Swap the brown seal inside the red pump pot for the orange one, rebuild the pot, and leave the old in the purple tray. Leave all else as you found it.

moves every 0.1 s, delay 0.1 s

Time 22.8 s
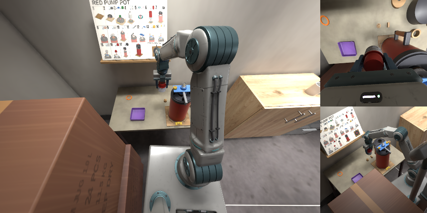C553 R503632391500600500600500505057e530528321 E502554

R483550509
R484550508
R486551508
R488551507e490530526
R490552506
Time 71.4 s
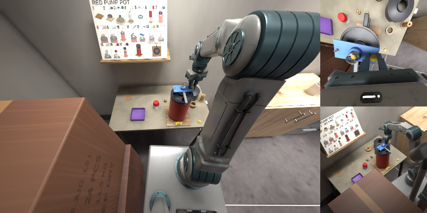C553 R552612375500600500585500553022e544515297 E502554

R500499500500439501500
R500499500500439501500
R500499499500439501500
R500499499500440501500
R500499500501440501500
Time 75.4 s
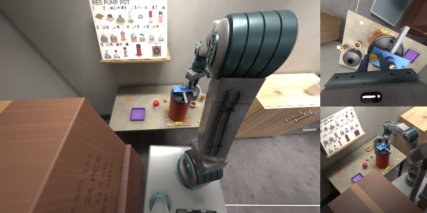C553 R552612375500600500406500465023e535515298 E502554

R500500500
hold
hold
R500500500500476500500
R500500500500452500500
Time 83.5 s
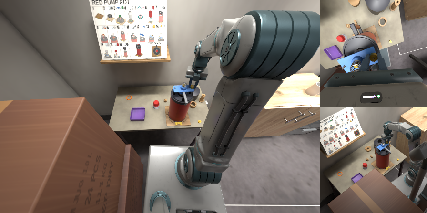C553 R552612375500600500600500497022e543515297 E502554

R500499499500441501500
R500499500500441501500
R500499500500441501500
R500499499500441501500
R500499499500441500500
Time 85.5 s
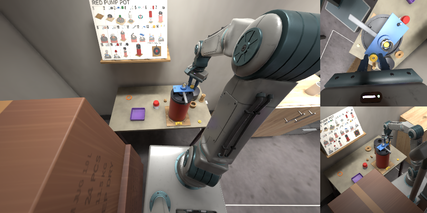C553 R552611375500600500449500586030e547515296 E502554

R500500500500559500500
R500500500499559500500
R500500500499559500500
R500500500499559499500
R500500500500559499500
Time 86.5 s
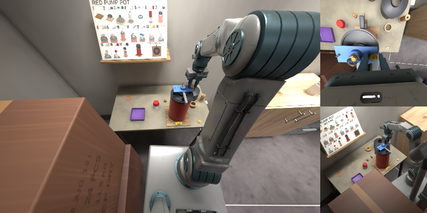C553 R552611375500600500600500496030e542515296 E502554

R500500500499559500500
R500500500500559499500
R500500500500559499500
R500500500500559500500
R500500500500559500500
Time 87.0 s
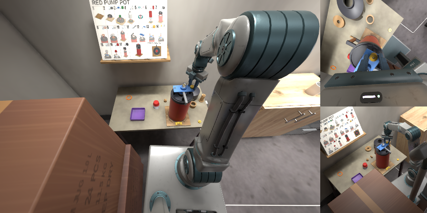C553 R552611375500600500544500410030e540515297 E502554

R500500500500559500500
R500500500500559500500
R500500500500559500500
R500500500500559499500
R500500500500559499500
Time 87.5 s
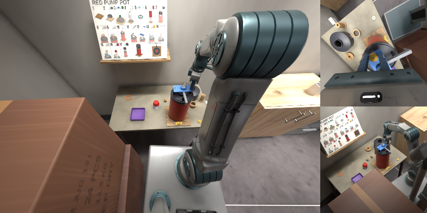C553 R552611375500600500442500419030e537515297 E502554

R500500500500555500487
R500500500500535500500
R500500500500514500500
hold
hold
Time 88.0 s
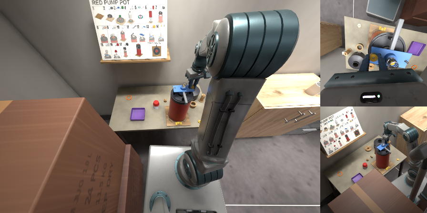C553 R552612375500600500405500470023e536515297 E502554

hold
R500500500500476500500
R500500500500452500500
R500500500500441500500
R500500500500441500500
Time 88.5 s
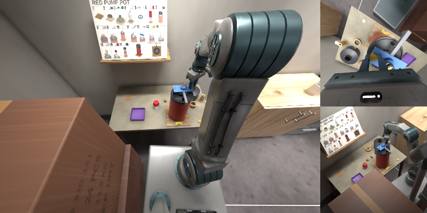C553 R552611375500600500435500424023e537515297 E502554

R500500500500441501500
R500500500500441501500
R500500500500441500500
R500500499500441500500
R500500500500441501500
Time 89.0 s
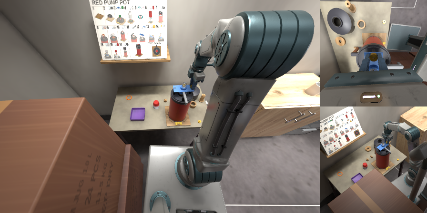C553 R552611375500600500535500406023e540515297 E502554

R500500500500441501500
R500500500500441500500
R500500500500441500500
R500500500500441501500
R500499500500441501500
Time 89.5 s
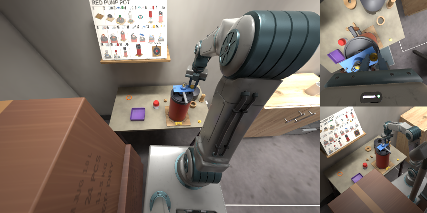C553 R552611375500600500599500486023e542515297 E502554

R500499500500441501500
R500499500500441501500
R500499500500441501500
R500499499500441500500
R500499499501440500500
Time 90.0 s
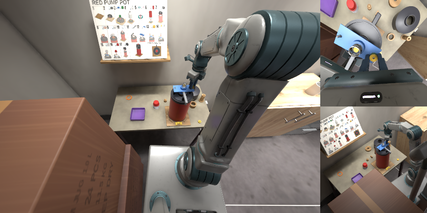C553 R552611375500600500560500580023e545515296 E502554

R500499500500440501500
R500499500500441501500
R500499500500441500500
R500499500501441500500
R500499500500441501500
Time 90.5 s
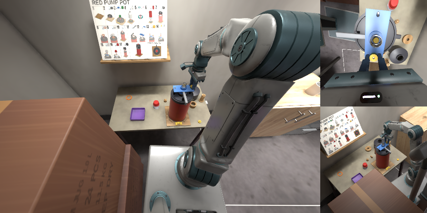C553 R552611375500600500457500590023e547515296 E502554

R500499500500441501500
R500499500501445501510
R500499499501465500507
R500500499500486500500
hold
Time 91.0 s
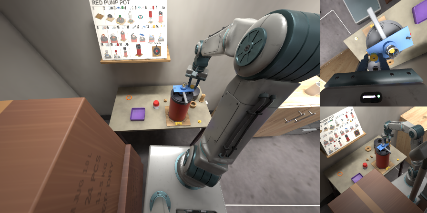C553 R552611375500600500407500537030e549515296 E502554

R500500501500504500500
R500500500500525500500
R500500500500546500500
R500500500500557500500
R500500500500559500500
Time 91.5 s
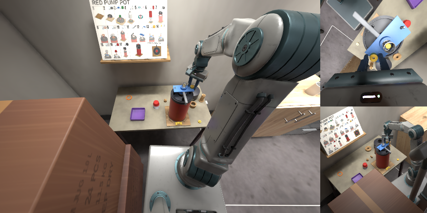C553 R552611375500600500440500580030e548515296 E502554

R500500500500559500500
R500500500499559500500
R500500500499559499500
R500500500500559499500
R500500500500559499500
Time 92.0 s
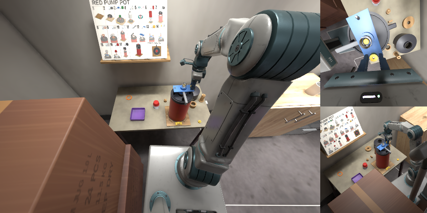C553 R552611375500600500542500591030e545515296 E502554

R500500500500559500500
R500500500500559500500
R500500500500559500500
R500499500500559500500
R500500500500559500500
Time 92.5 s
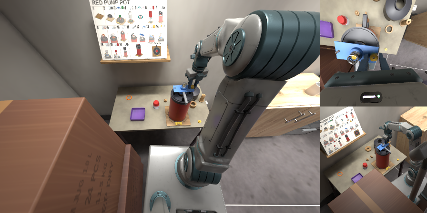C553 R552611375500600500600500506030e543515296 E502554

R500500500499559500500
R500500500499559500500
R500500500500559500500
R500500499500559500500
R500500499500559500500
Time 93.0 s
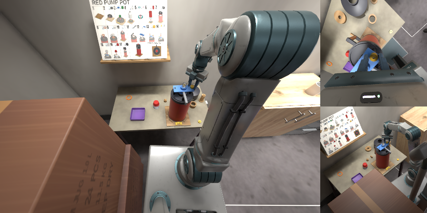C553 R551611375500600500553500415030e540515297 E502554

R500500500500559499500
R500500501500559499500
R500500500500559500500
R501500500500559500500
R501500500500559500500
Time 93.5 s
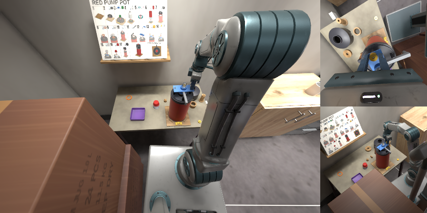C553 R552611375500600500451500413030e538515297 E502554

R500500500500559500500
R500500500500555500487
R500500500500535500500
R500499500500514500500
hold
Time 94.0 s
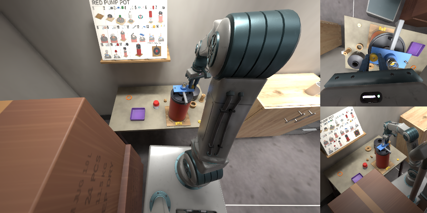C553 R552611375500600500405500470024e536515297 E502554

hold
hold
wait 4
R499499500500476500500
R499499500500452500500
R500499500500442500500
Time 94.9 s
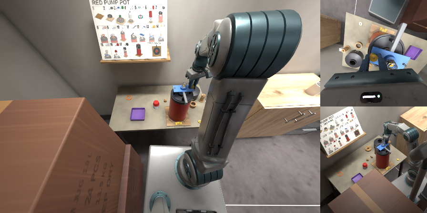C553 R551611375500600500420500440024e537515297 E502554

R500499500500441500500
R500499500500441500500
R500499500500441500500
R499499500500441501500
R499499500500441501500
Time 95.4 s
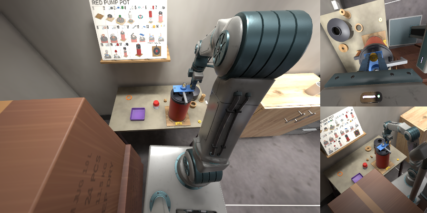C553 R552611375500600500514500401024e539515297 E502554

R499499500500441501500
R500499500500440500500
R500499500500441500500
R500499499500441501500
R500499499500441501500
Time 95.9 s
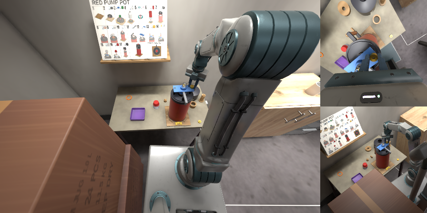C553 R552611375500600500594500465024e542515296 E502554

R499499499500441501500
R499499500500441501500
R500499500500441501500
R500499500500441501500
R500499499500441501500
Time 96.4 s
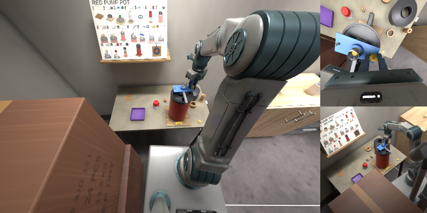C553 R552611375500600500575500566024e544515296 E502554

R500499499500441501500
R500499500500441501500
R500499500500441500500
R500500500501441500500
R500500499501441500500
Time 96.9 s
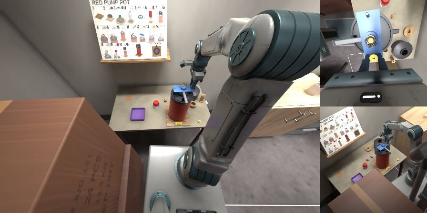C553 R551611375500600500478500598024e547515296 E502554

R500499500500441500500
R500499500500441500500
R500500500500445501500
R500500500500464501500
hold
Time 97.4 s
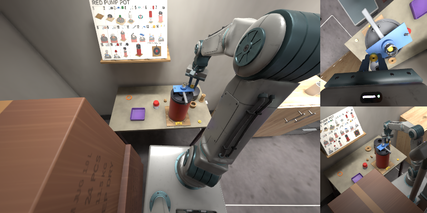C553 R552611375500600500408500539024e549515296 E502554

hold
hold
R500499500
R500497500
R500496500
R500495500
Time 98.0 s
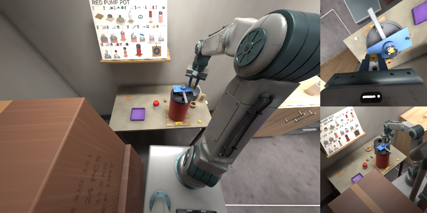C553 R551610375500600500407500538024e549515295 E502554

hold
R500498500
hold
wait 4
R500501500
hold
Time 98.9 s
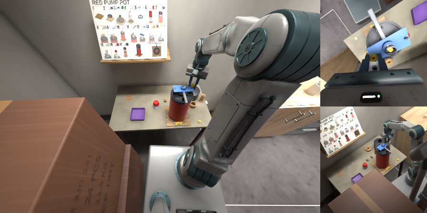C553 R551609375500600500407500538024e549515295 E502554

hold
hold
R500489500
R501478499
R504475495500504500500
R510480490500510500500
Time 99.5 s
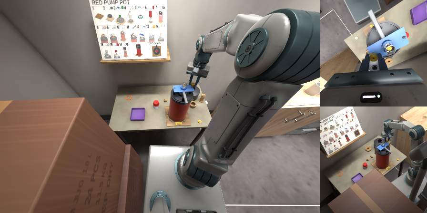C553 R552603375500600500408500538024e548514292 E502554

R522488479500520500500
R531496469500530500500
R535511467499539500500
R533526472499545500500
R527538481499548499500
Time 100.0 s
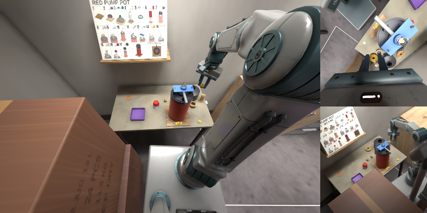C553 R565603362499600500438500578024e547511283 E502554

R522542486500549499500
R518543492500550499500
R516542495500550499500
R515541498499549500500
R515541499500549500500
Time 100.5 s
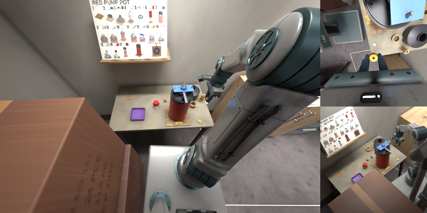C553 R576625356500600500523500597024e552514292 E502554

R516541500500550499500
R516540500500550499500
R516540501500550500500e507516534
R517541501500549500500
R519542502500549499500
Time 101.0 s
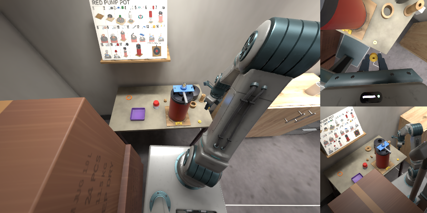C553 R584646357500600500591501542024e557522309 E502554

R521543502500549499500
R523545502500549499500
R525547501500548500500
R527547501500544500500
R526546501500538499500
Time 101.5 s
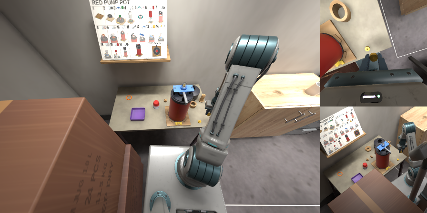C553 R596670358500600499590500456024e566538328 E502554

R519541501500527499500
R511535500501516500500
R505528500
R502523499
R500513500500500500500
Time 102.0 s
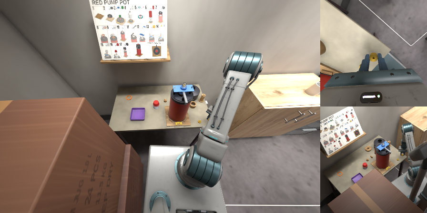C553 R603690358500600500569500428024e575552337 E502554

R500504500
R499500500
hold
hold
hold
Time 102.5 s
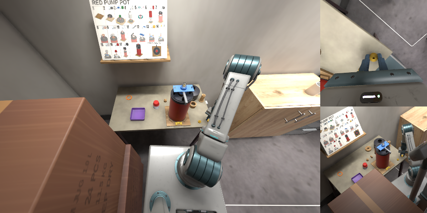C553 R603692358500600500569500428024e575553337 E502554

R500501500
R500503500
R500505500
R500505499
R500505500
R500506500
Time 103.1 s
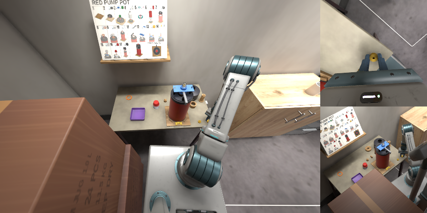C553 R603694358500600500569500428024e577554338 E502554

R500500500
hold
hold
hold
hold
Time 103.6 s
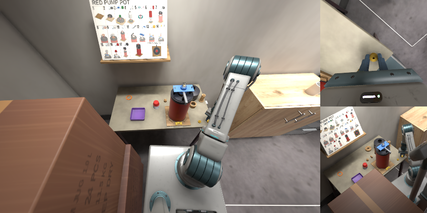C553 R603694358500600500569500428024e576554338 E502554

hold
R500500500500500500512
hold
hold
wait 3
R500488500
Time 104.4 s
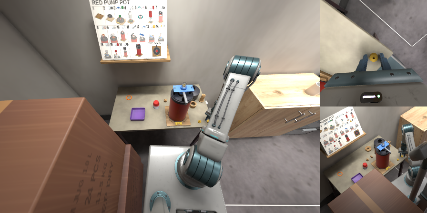C553 R603694358500600500569500428036e577554338 E502554

R499474501500499500500
R496460502500495500500
R493453503500491500503
R486450505500487500500
R481451507500484500500
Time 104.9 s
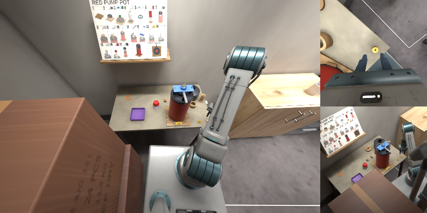C553 R600674359500600500577500436039e566540330 E502554

R477452507500482500500
R476452506500481500505
R475452505500480500500
R475452503499479500503
R476452501499479500500
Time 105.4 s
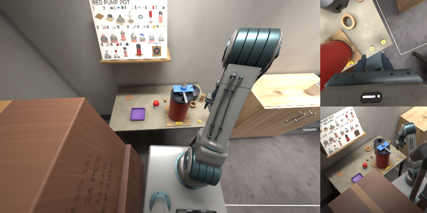C553 R587648362500600500595500467047e553524314 E502554

R477451500500480500500
R478450499500482500500
R478450499500483500505
R477451500499486501500
R475453501499489501500
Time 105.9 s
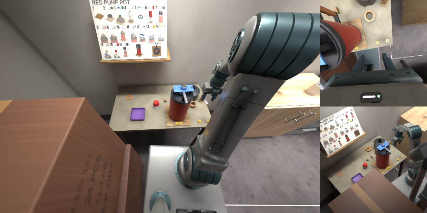C553 R575622361500600500600500499052e546514295 E502554

R472455503500493500500
R469457505
R465460509
R461465513499501501503
R458471517
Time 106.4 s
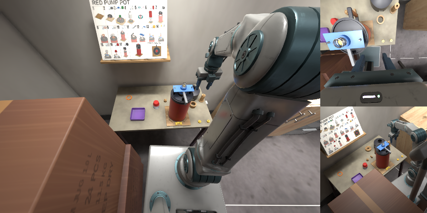C553 R558600365500600500600500505055e541511284 E502554

R457476519
R459484519
R464492518
R476504512
R488514506
